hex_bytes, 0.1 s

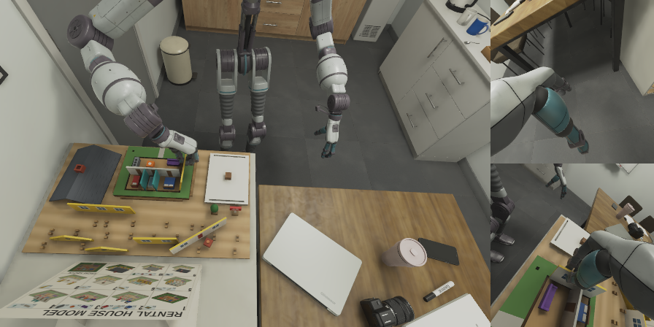R -174 813 498, -10 99 -4, 99 10 -5, 0, tips 21 48 154, 33 68 155, 10 69 154. L 513 1040 777, -12 99 12, -23 -15 96, 119, tips 22 14 152, 30 -130 154, 6 -130 154. Base. Camera 1661, 7 85 52, 100 -8 0

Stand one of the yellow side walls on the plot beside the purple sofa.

7FE7C7820737831801FFF800800800800800800800800800800800800800800800000800800800800800800800800800800800800
